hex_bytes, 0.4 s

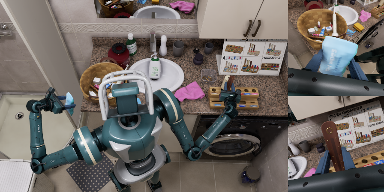R 486 1237 866, 17 17 97, 98 2 -18, 29. L -439 1195 735, 60 62 50, 64 0 -77, 61. Base. Camera 2327, -2 84 54, 100 2 0

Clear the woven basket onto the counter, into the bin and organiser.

825AB585C7F8807805C74800800800800800800769800800800
